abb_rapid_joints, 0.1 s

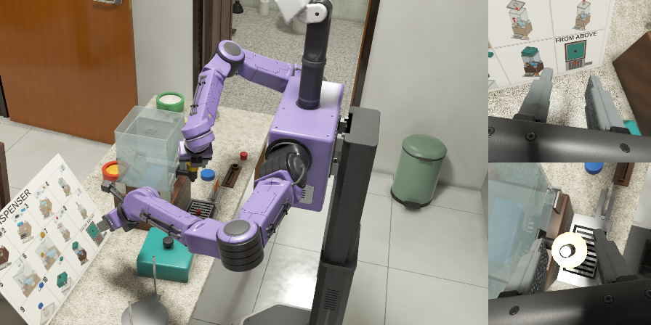R joints 113 -12 79 90 53 135 112, 367 65 224, 23 -49 -84, -91 -42 0, 54. L joints 143 86 23 121 65 38 6, 532 315 157, 64 -30 -71, -42 -91 1, 40. Torso joints 817. Base. Camera -56 1389 1206, 16 -80 -57, -97 -23 5
T_ROB_R: MoveAbsJ [112.8,-11.5,78.6,90.3,52.8,134.6,111.7], vmax, fine, tool0;
T_ROB_R: g_MoveTo 54.4;
T_ROB_L: MoveAbsJ [143.3,85.7,23.4,121.2,64.9,37.8,6.3], vmax, fine, tool0;
T_ROB_L: g_MoveTo 40.0;
Set_torso [817.2];
Set_base [0.0,0.0,0.0];

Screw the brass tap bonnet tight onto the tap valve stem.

T_ROB_R: MoveAbsJ [114.4,-5.7,80.2,104.4,48.7,122.9,100.1], vmax, fine, tool0;
T_ROB_L: MoveAbsJ [143.2,85.6,23.4,121.3,64.8,37.7,6.6], vmax, fine, tool0;
